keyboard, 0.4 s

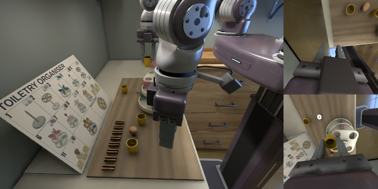R 25 201 657, -1 100 0, 99 1 -11, 38. L 54 238 219, 0 100 0, 34 0 94, 36. Base. Camera 449, -1 52 85, 100 2 0

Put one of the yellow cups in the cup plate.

R> d21 f22 s8 q1 x10
